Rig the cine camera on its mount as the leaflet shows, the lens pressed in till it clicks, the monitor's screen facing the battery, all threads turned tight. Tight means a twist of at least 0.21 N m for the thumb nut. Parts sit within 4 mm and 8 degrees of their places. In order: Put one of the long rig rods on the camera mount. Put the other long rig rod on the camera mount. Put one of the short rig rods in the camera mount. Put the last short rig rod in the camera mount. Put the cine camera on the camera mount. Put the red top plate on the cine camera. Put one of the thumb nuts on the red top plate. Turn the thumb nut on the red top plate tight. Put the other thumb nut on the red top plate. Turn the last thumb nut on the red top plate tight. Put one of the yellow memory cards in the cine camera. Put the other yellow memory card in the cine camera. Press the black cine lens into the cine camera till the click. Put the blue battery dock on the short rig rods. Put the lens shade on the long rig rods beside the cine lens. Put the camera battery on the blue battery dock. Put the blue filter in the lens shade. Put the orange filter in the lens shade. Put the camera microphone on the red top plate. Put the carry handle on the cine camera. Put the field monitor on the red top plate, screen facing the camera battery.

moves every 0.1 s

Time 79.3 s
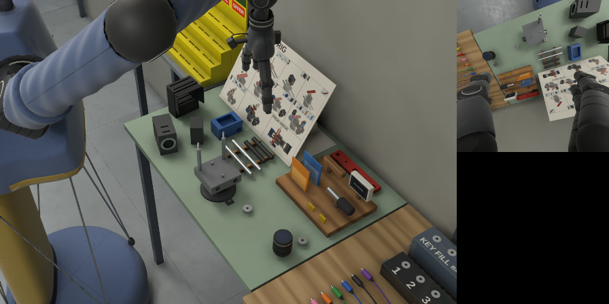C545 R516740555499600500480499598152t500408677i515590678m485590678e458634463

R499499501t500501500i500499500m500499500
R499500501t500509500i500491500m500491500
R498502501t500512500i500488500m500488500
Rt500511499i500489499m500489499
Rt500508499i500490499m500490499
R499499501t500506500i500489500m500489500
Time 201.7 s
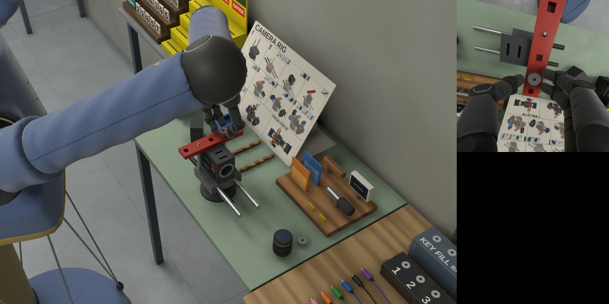C545 R492784562500600501428499570032t500472677i515527678m485526678e488656461

R500499501499450500500e495491505
R500499502499450499500
R499498502500451499500e493488506
R498499502500449500500
R498498502500449500500e492488506
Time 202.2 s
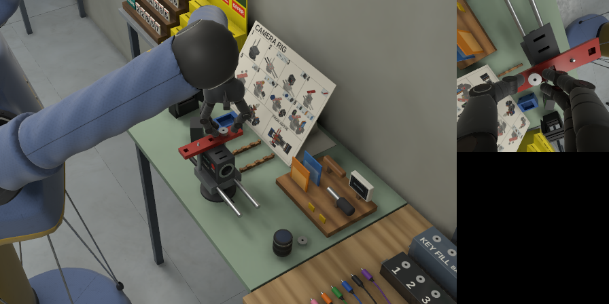C545 R493785563499600500401500487032t500472677i515527678m485526678e484650464

R498499502500448500500
R498499502500448500500e492488507
R498499502500448499500
R498499502500448499500
R498499501500448500500e491488507
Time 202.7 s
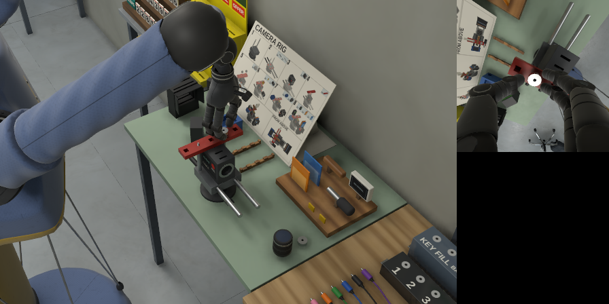C545 R492785563500600501452500412032t500472677i515527678m485526678e480644468

R498498501500448500500
R497498501500447500500
R497499501500448499500e490488508
R497499500500448500500
R497498500500447500500
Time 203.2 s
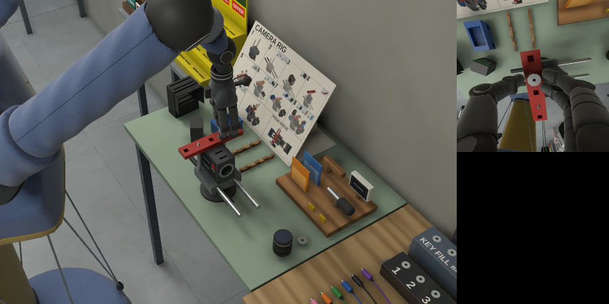C545 R491784563499600501543501410032t500472677i515527678m485526678e474636472

R498499500500448500500e489488509
R498500499500448499500
R498498499500448499500
R498499499500447500500e489489510
R498499499499450500500
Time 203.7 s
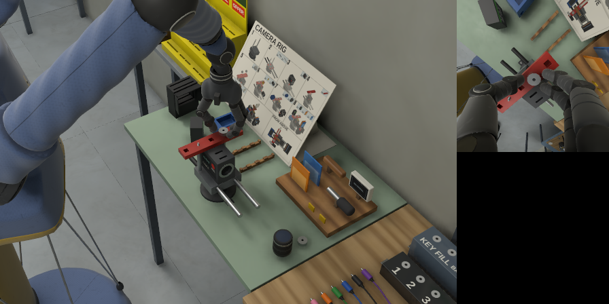C545 R491785563500600501598501482032t500472677i515527678m485526678e467629477

R499499500499465500500
R499498501500484500500
hold
R499499500
hold
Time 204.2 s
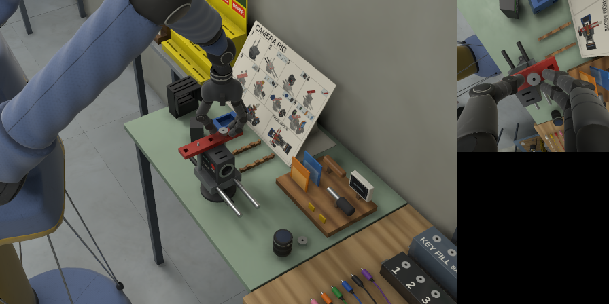C545 R491784562499600501600501505032t500472677i515527678m485526678e465627479

hold
R498501502t500505500i500494500m500494500
R498503502
R498502501499501500500t500505500i500494500m500494500
R499500500499502499500t500505500i500494500m500494500
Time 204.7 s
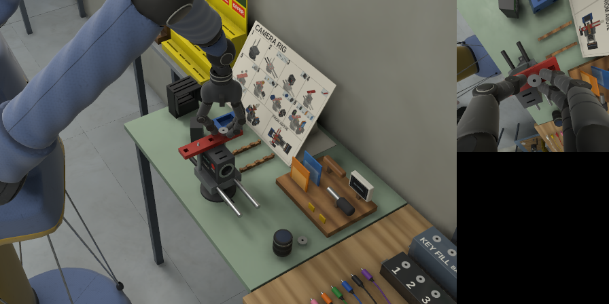C545 R491786563499600500600501503020t500478677i515521678m485520678e465628479

R499498501500504499500t500505500i500494500m500494500
R498498501500508500500t500501500i500498500m500494500
R498499502500522500500t500504498i500496498m500496498e512512491
R499499502500538500500t500511495i500490496m500491496e523524482
R499499502500548500500t500518492i500485494m500485493
